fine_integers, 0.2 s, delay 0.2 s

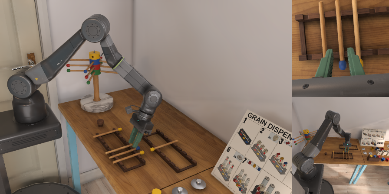R 404 -405 59, -41 0 -91, 0 100 0, 26. Camera -113 -1326 800, 48 76 -44, 85 -52 2
40409,-40463,5867,-6,-27211,-32,2557

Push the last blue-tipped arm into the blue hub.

40069,-40327,5785,2,-27212,-28,2557
